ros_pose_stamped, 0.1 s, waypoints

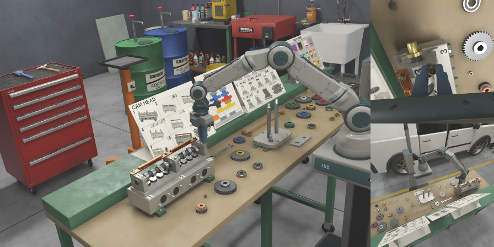R 395 -522 183, 0 0 -100, 14 99 0, 12. Base. Camera 1462 514 906, -63 -67 -40, -70 71 -9
pose: {position: {x: 0.3948, y: -0.5218, z: 0.1827}, orientation: {x: -0.071, y: -0.997, z: -0.002, w: 0.002}}
gripper: {position: 0.0120}
base: {forward: 0.0000, left: 0.0000, turn_left: 0.000}

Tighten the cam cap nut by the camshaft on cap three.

pose: {position: {x: 0.3948, y: -0.5222, z: 0.1837}, orientation: {x: -0.427, y: -0.904, z: 0.000, w: 0.002}}
gripper: {position: 0.0000}
base: {forward: 0.0001, left: 0.0000, turn_left: 0.001}
